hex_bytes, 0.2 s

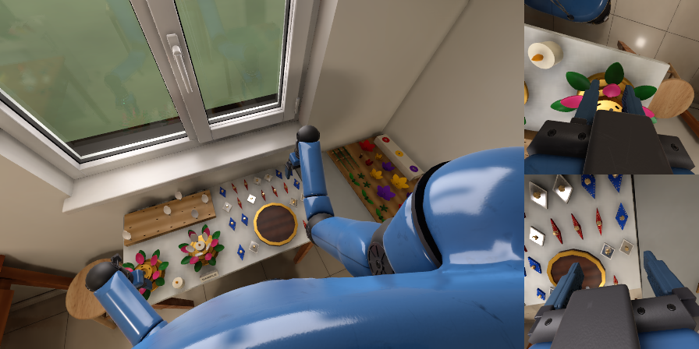R 160 741 507, 0 100 0, 94 0 33, 94. L -440 858 69, 3 100 -5, -91 1 -42, 37. Base. Camera 1705, 0 83 56, 100 0 0

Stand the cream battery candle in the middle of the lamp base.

80080080080080080000081A7DD7257F880488E9A9800800800
